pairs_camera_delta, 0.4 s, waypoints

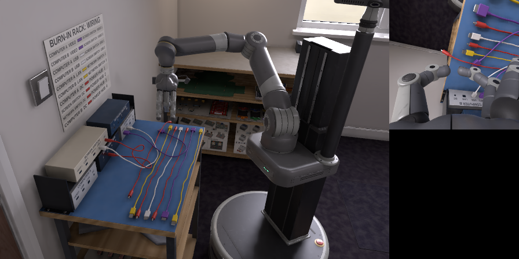R -127 -96 1445, -3 89 46, 2 46 -89, 14, tips 0 -20 158, 30 124 158, 0 17 160, -30 124 157. Base. Camera 756, 3 -85 -52

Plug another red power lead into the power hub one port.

position x=+2 y=-8 z=+7 rotation rx=+0.3 ry=+34.1 rz=+20.5 grip=+1 thumb thumb_x=+0 thumb_y=+0 thumb_z=+0 index index_x=+0 index_y=+1 index_z=+0 middle middle_x=+0 middle_y=+0 middle_z=+0 ring ring_x=+0 ring_y=-1 ring_z=+0 | base forward=+0 left=+0 turn_left=+0.0
